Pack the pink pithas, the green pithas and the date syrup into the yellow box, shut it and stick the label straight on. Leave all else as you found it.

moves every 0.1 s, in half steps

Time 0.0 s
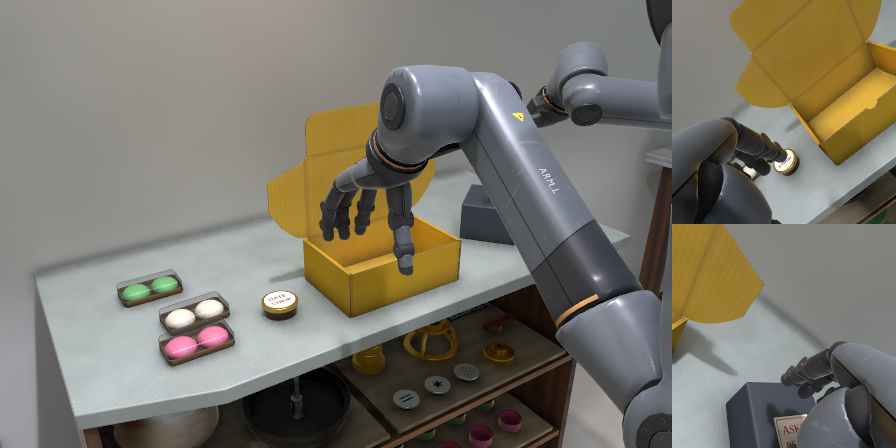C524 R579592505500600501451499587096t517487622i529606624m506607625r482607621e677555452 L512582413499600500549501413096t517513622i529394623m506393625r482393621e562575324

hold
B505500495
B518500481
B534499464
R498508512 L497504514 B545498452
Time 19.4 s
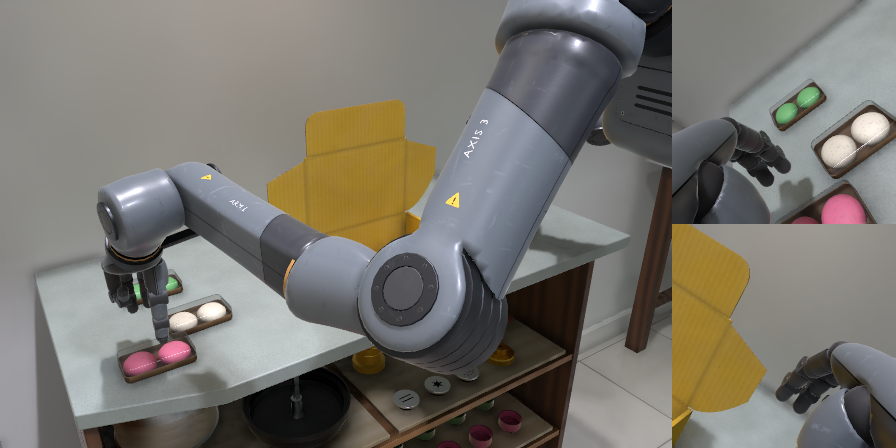C524 R567582503466592519444463575066t517505624i527588625m506588625r484589621e683564451 L436610421500600500555500417075t516499624i528408625m506407625r487460567e518562346

L500506500
L500526500500502500500
L499542502500504500500
L497550501500506500500
L497550503500506500500t501496500i500504500m500504500
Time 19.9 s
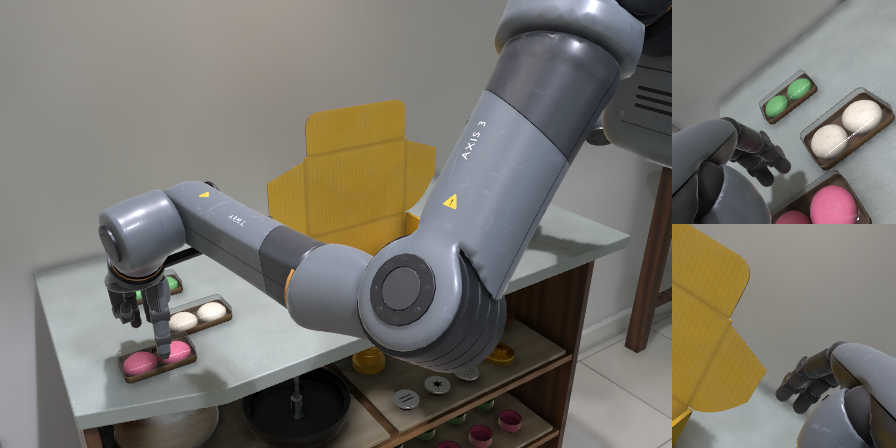C524 R567582503466592519444463575066t517505624i527588625m506588625r484589621e683564451 L436618422500600500553500415075t516499624i528408625m506407625r487460567e518563347

L499546502500506500500t501491500i499510500m500510500
L499536502t500489500i499512500m500512500
L500520500t500489500i499512500m500512500
Lt500490500i500505500m500505500
L501500498t500501500i500500499m500501500
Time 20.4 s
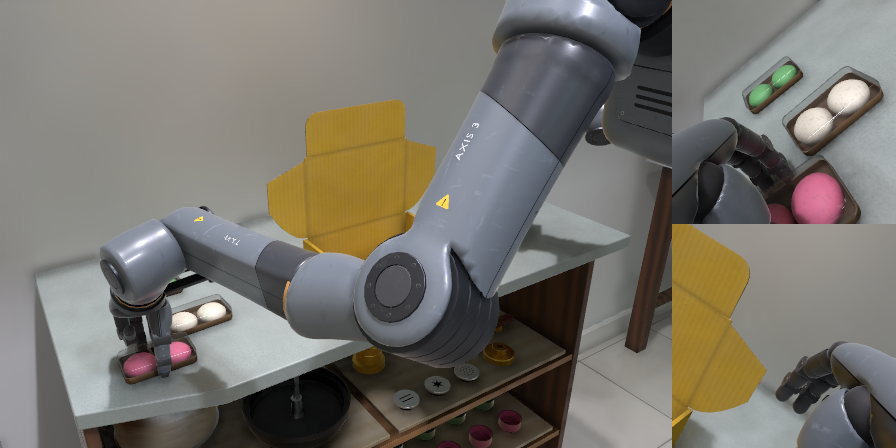C524 R567582503466592519444463575066t517505624i527588625m506588625r484589621e683564451 L435626422500600500551500414053t517489624i527420625m506419625r487460567e517564350

Lt500497500i500501500m500502499r500500499
Lt501493500i500504500m500504499r500500497
Lt501490499i500505500m500505499
Lr500500497
Lt501489499i500506500m500506499r500500497
L500490500r500500497
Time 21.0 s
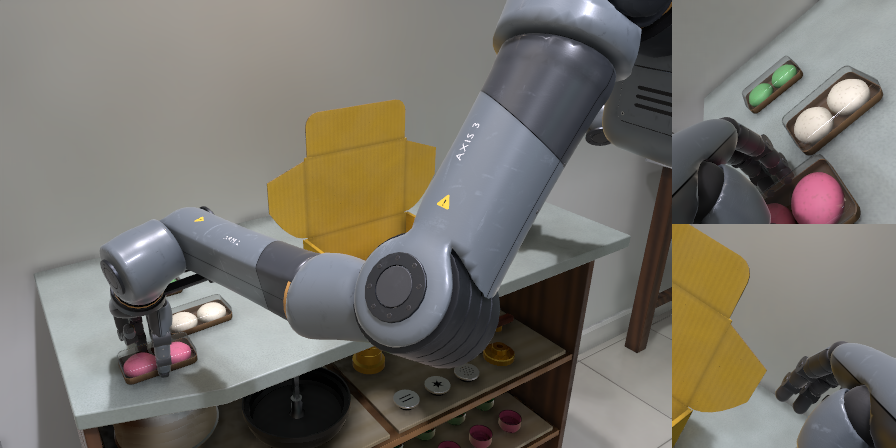C524 R567582503466592519444463575066t517505624i527588625m506588625r484589621e683564451 L435626422500600500551500414052t517488624i527420625m506420625r487460563e517564350

L500466500r500500497
L500438500
L500414500m500506499r500500497
L507404504
L523408514
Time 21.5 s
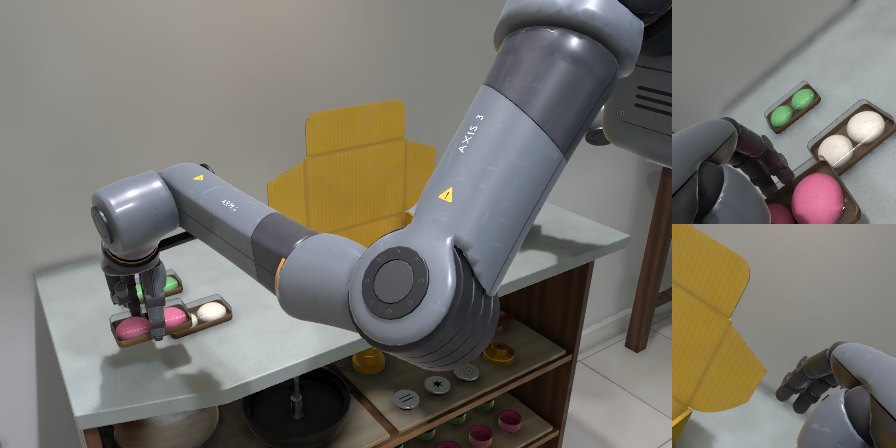C524 R567582503466592519444464575066t517505624i527588625m506588625r484589621e683564451 L435611422500600500551500414051t517488624i527420625m506420625r487460559e516560345

L543428528r500499499
L568460542
L584488552
L589498554t500489499r500499499e535526510
L589500556
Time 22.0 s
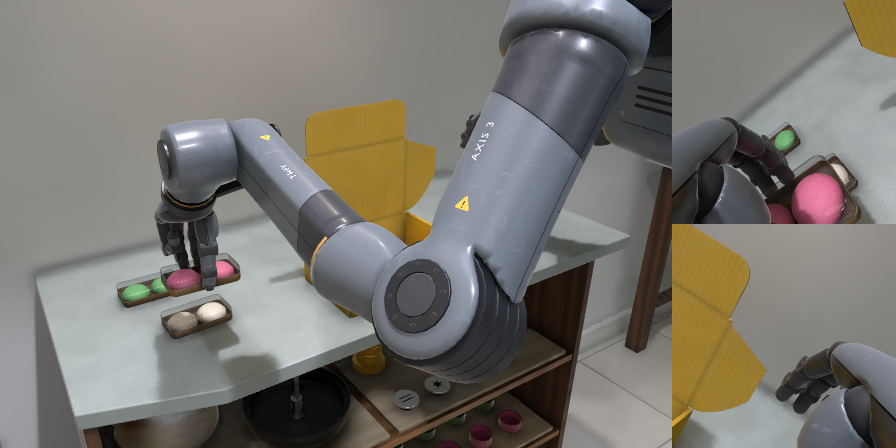C524 R567582503466592519444464575066t517505624i527588625m506588625r484589621e683564451 L454598433500600500551500414051t517488624i527420625m506420625r487459557e522563344

L588500558
L587500560
L587500560
L586500559
L586500559
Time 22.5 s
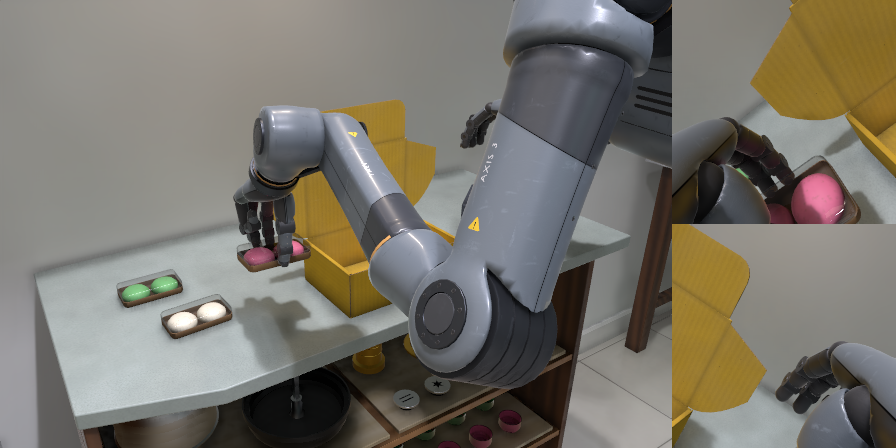C524 R567582503466592520444464575066t517505624i527588625m506588625r484589621e683564451 L478599449500600500551500414051t516488624i527421625m506420625r487458557e529569350

L586500559
L586500559
L586500559
L584500558
L577500554
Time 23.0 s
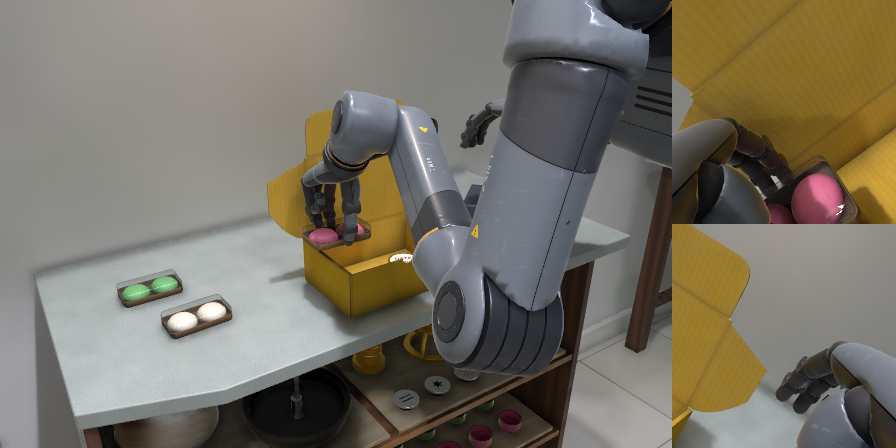C524 R567582503466592520444463575066t517505624i527588625m506588625r484589621e683564451 L501599465500600500551500414051t516488624i527421625m506420625r487458557e535575360

L564500543
L543498529
L521498513
L506500502
hold
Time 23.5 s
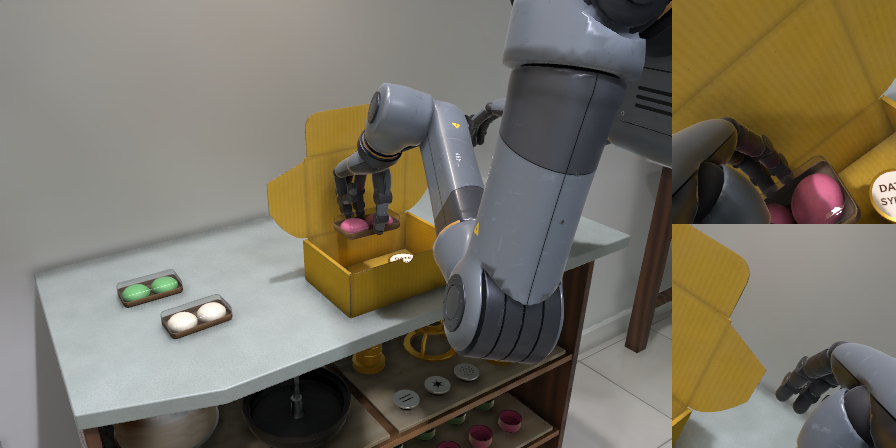C524 R567582503466592519444463575066t517505624i527588625m506588625r484589621e683564451 L511598472500600500551500414051t516488624i527421625m506420625r487458557e537576366

hold
hold
L497524501t502489499r500499500
L497552503500498500500
L497574503
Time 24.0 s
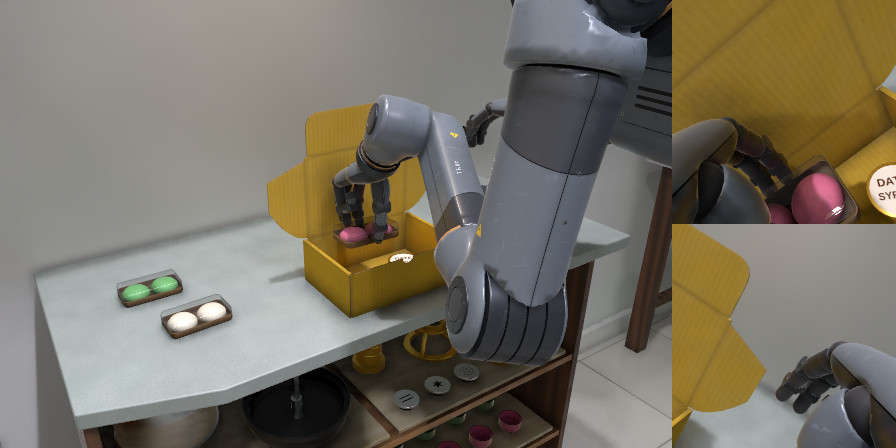C524 R567582503466592519444463575066t517505624i527588625m506588625r484589621e683564451 L511604472500600500551499414051t517488624i527420625m506420625r486457557e538576365

L499584502
L500580500
L501564498
L501548498
L500534500t500492499i500504499m500504499
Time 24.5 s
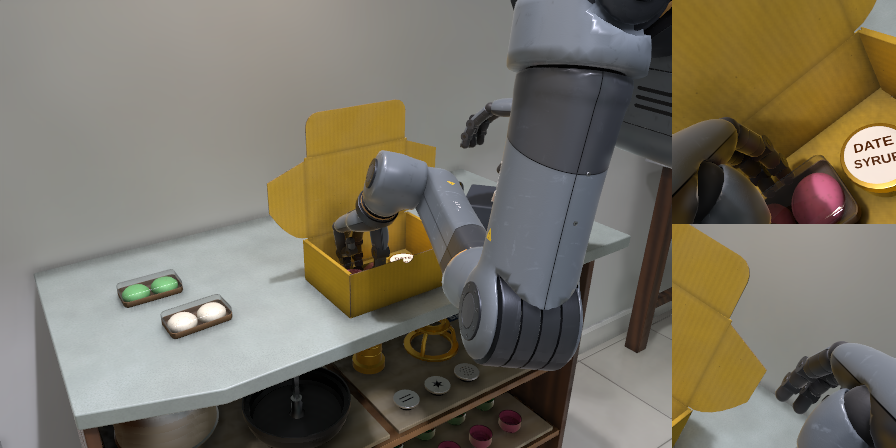C524 R567582503466592519444463575066t517505624i527588625m506588625r484589621e683564451 L511623473500600500552499414051t517488624i527420625m506420625r486457557e541576364

L500518500t500497500i500502500m500501500
Lt500501500i500499500m500499500
Lt500501500i500498500m500499500
Lt500502500i500498500m500498500
Lt500502500i500497500m500497500
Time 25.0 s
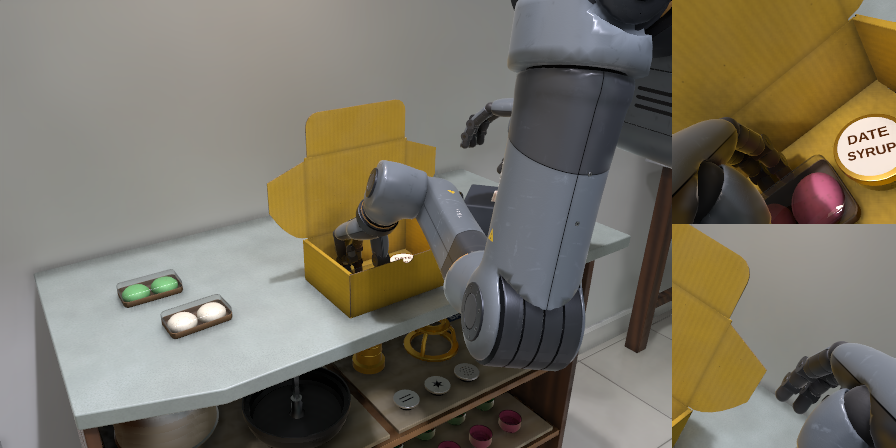C524 R567582503466592519444463575066t517505624i527588625m506588625r484589621e683564451 L511626473500600500552500414056t517491624i527418625m506418625r486457557e541577364

Lt500505500i501494500m500494500r500501501
Li501494500m500493500r500501505
Lt500503500m500495500r500503507
Lr500502507
Lr500501505
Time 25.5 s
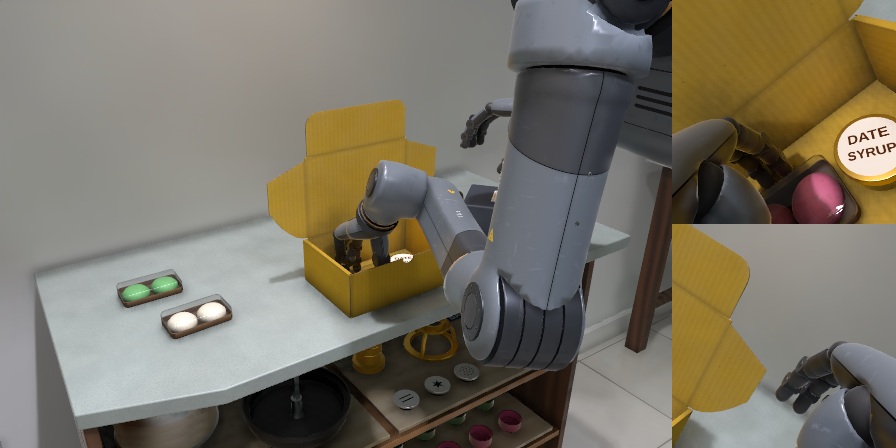C524 R567582503466592519444463575066t517505624i527588625m506588625r484589621e683564451 L511626473500600500552500414067t517495624i527412625m506411625r487460563e541577364

hold
hold
L500474500r500500501
L501446498
L501422498
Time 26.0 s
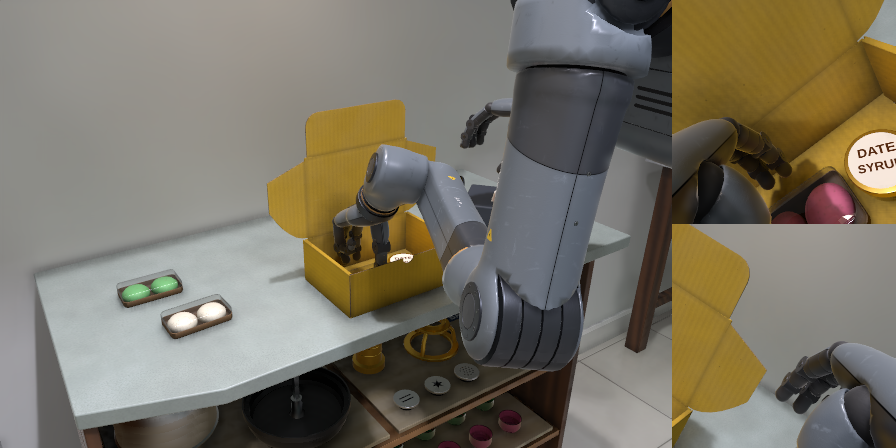C524 R567582503466592519444463575066t517505624i527588625m506588625r484589621e683564451 L511618472500600500552500414067t517495624i527412625m506411625r487460567e541576364

L499412496t500503500i500497500m500497500
L481418481t500504500i500495500m500496500
L460438463
L440468446
L427490437
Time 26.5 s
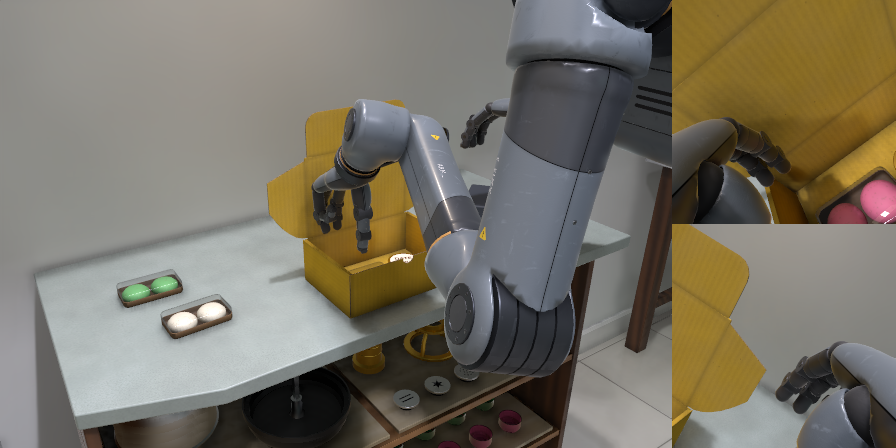C524 R567582503466592519444463575066t517505624i527588625m506588625r484589621e683564451 L501602463500600500551500414075t517499624i528407625m506408625r487460567e537575359

L420500437
L416500444
L411500459
L405502476
L401502498
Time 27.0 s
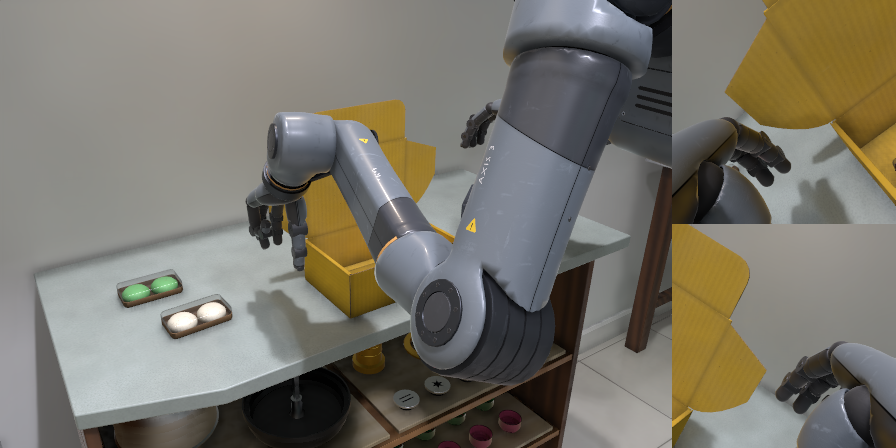C524 R567582503466592520444463575066t517505624i527588625m506588625r484589621e683564451 L477602452500600500551500414075t517499624i528407625m506407625r487460567e529570352

L400502514
L400502525
L403502530
L405500531
L405500531
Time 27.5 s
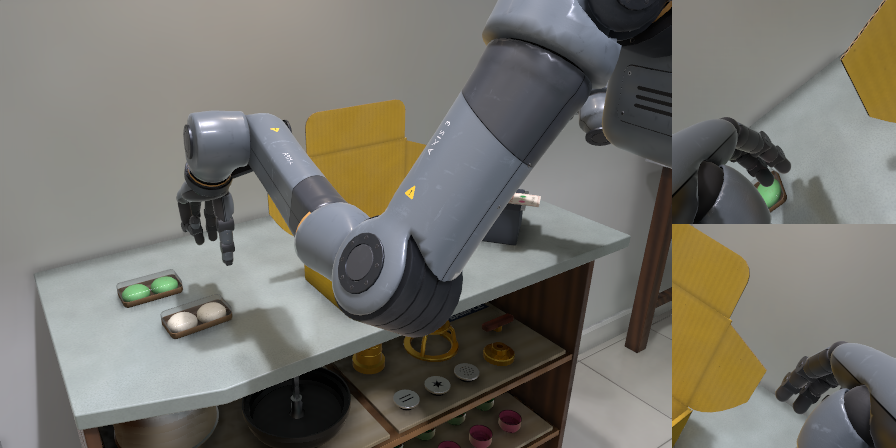C524 R567582503466592520444463575066t517505624i527588625m506588625r484589621e683564451 L450602459501600500551499414075t517499624i528407625m506407625r487460567e513566364

L405502531
L405502531
L405502531
L409502530
L426500525
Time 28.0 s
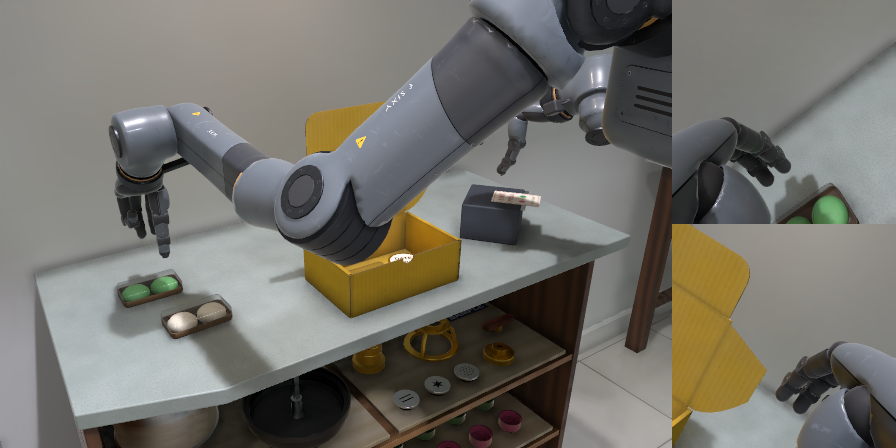C524 R567582503466592520444463575066t517505624i527588625m506588625r484589621e683564451 L424603468501600500551499414075t517499624i528407625m506407625r487460567e500557382

L445500519
L471502509
hold
hold
hold
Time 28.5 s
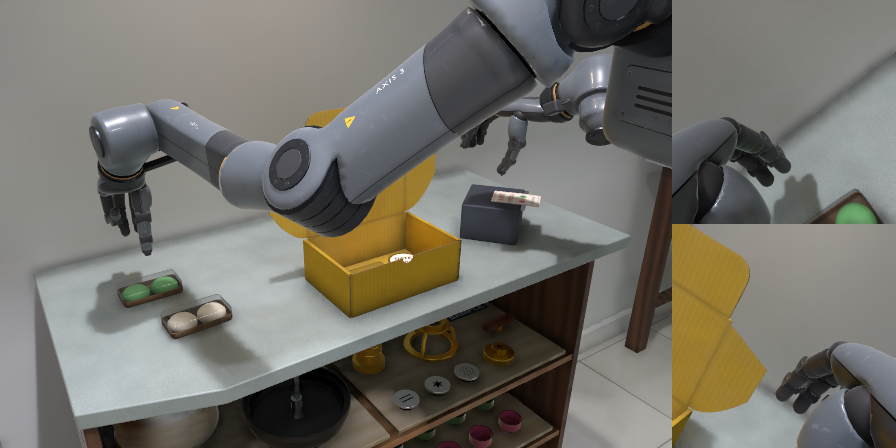C524 R567582503466592520444463575066t517505624i527588625m506588625r484589621e683564451 L419603470501600500551500414075t517499624i528407625m506407625r487460567e496553389

L502520501499500502500
L501542503
L501558503
L502564501
L503564499
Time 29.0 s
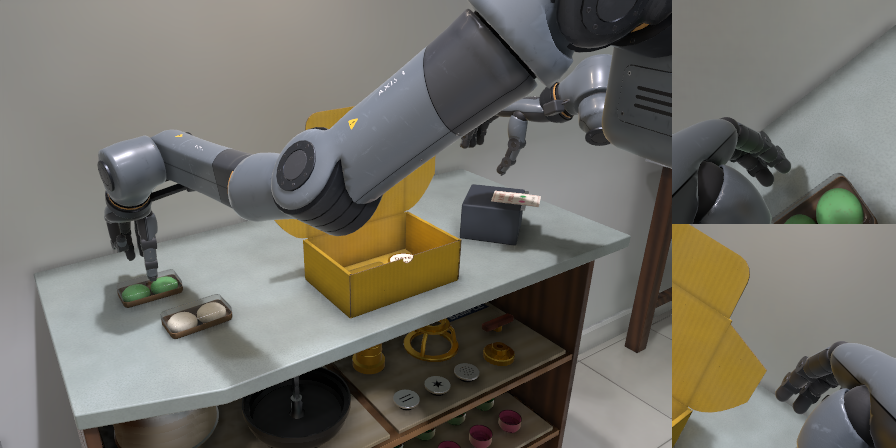C524 R567582503466592519444463575066t517505624i527588625m506588625r484589621e683564451 L419616470500600500551500414075t517499624i528407625m506407625r487460567e498554392

L500554500t500497500i500502500m500503500
L500546500t500491500i499507500m500508500
L500538500t500488500i499511500m500512500
L500522500t500488500i499511500m500512500
L500506500t500489500i499511500m500511500
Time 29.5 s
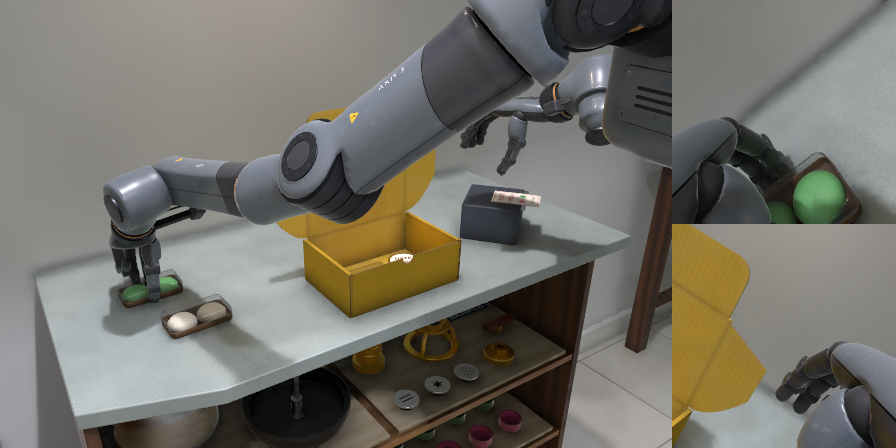C524 R567582503466592519444464575066t517505624i527588625m506588625r484589621e683564451 L419626470500600500551500414053t517488624i527419625m506419625r487460567e499553398

Lt500502500i500505500m500500499
Lt500498500i500500499m500501499
Lt501493500i500501500m500503499r500500498
Lt501488499i500502499m500505499r500500497
Li500504500
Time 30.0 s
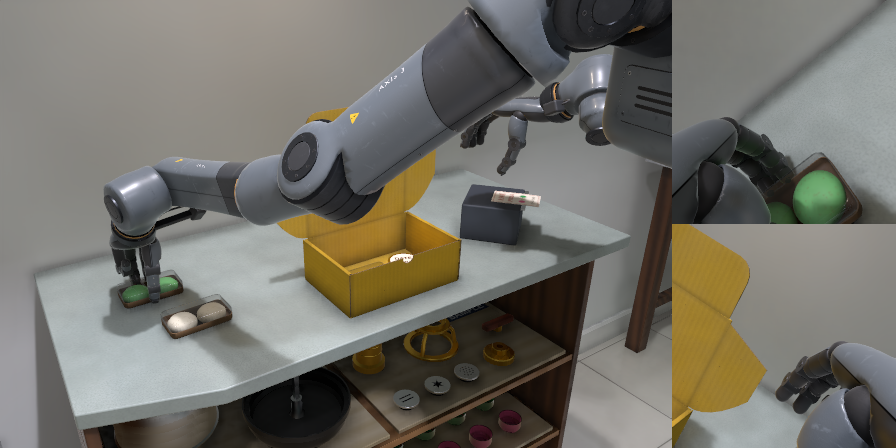C524 R567582503466592519444463575066t517505624i527588625m506588625r484589621e683564451 L419626470500600500551500414052t517488624i527419625m506419624r487460564e499553398

Lt501489499i500505499m500506499r500500497
L500494500i500506500m500507499r500500497
L500474500r500500497
L500448500r500500497
L500420500
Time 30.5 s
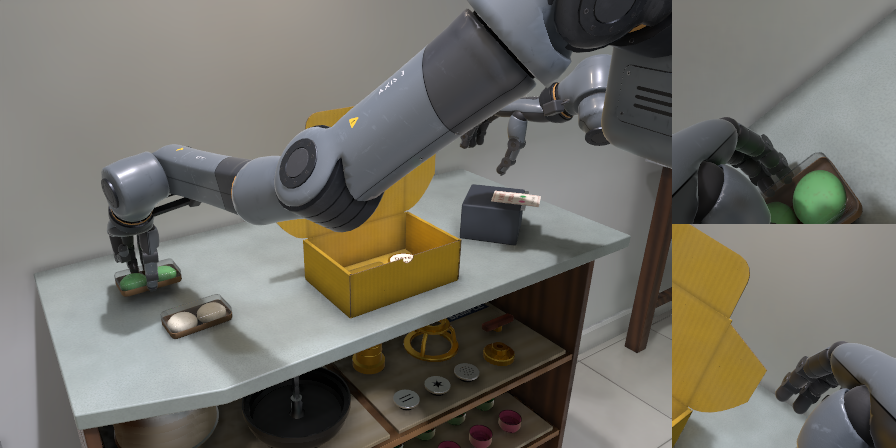C524 R567582503466592519444464575066t517505624i527588625m506588625r484589621e683564451 L419621470500600500551500414051t517488624i527420625m506420624r487460560e499554395

L504404499r500499497
L519406494
L540420488
L568450479t500489499r500499499
L590480472
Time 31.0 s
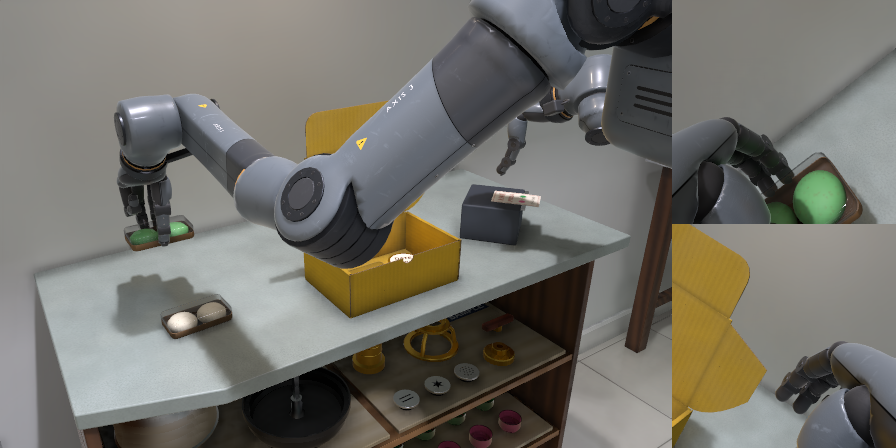C524 R567582503466592519444464575066t517505624i527588625m506588625r484589621e683564451 L430599467499600500552500414051t517488624i527420625m506420624r487458557e500557381

L600498467
L600500467
L600502469
L600502469
L600504469
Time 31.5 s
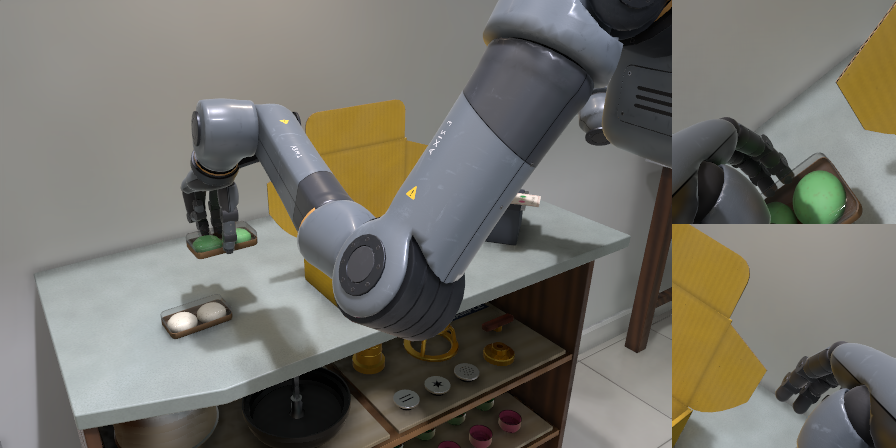C524 R567582503466592519444464575066t517505624i527588625m506588625r484589621e683564451 L457598457499600500552501414051t516488624i527420625m506420624r487458557e513566362

L601504469
L603502472
L602500480
L602502499
L601502520
